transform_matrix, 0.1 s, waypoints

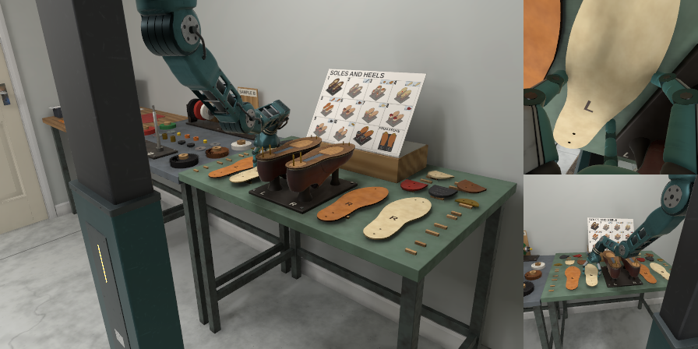R 554 224 28, -1 0 -100, -4 -100 0, 116, tips 0 -76 152, 62 36 153, -45 26 152. Base. Camera -419 -834 553, 62 70 -35, 73 -68 -6
matrix: 0.999 -0.036 -0.007 0.554 -0.036 -0.999 -0.001 0.224 -0.007 0.001 -1.000 0.028; gripper: 0.116; thumb: 0.000 -0.076 0.152; index: 0.062 0.036 0.153; middle: -0.045 0.026 0.152
base: 0.000 0.000 0.000

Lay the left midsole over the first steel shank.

matrix: 0.999 -0.045 -0.013 0.554 -0.045 -0.999 -0.004 0.223 -0.013 0.004 -1.000 0.056; gripper: 0.101; thumb: 0.000 -0.067 0.153; index: 0.055 0.034 0.154; middle: -0.039 0.023 0.152
